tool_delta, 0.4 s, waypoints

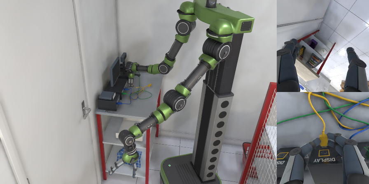R -65 1203 2074, 0 100 0, -19 0 -98, 14, tips 0 -13 143, 12 18 146, -12 17 146. L -91 1165 994, -40 88 -27, 88 45 18, 126, tips 0 75 145, 12 -74 147, -12 -74 147. Base. Camera 2116, 0 53 85, 100 0 0

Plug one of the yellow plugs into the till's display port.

R496500500500500500487t500534479i500464479m500464479 L500500500500500500500 B500500500
